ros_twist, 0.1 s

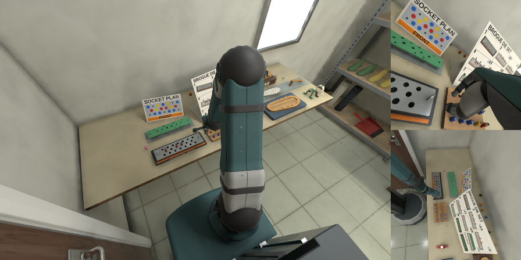R 511 -127 897, 2 0 -100, 95 -31 2, 8, tips 15 30 124, 16 64 125, 7 43 74. Base. Head -23 52. Camera 9 144 1621, 57 -24 -79, -38 -92 0

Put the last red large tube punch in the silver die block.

twist: {linear: {x: -0.003, y: -0.240, z: -0.006}, angular: {x: 0.00, y: 0.00, z: -0.41}}
gripper: {position: 0.008}
thumb: {thumb_x: 0.000, thumb_y: 0.000, thumb_z: 0.000}
index: {index_x: 0.000, index_y: 0.000, index_z: 0.000}
middle: {middle_x: 0.000, middle_y: 0.000, middle_z: 0.000}
cmd_vel: {linear: {x: 0.000, y: 0.000}, angular: {z: 0.00}}
head: {pan: 0.00, tilt: 0.00}
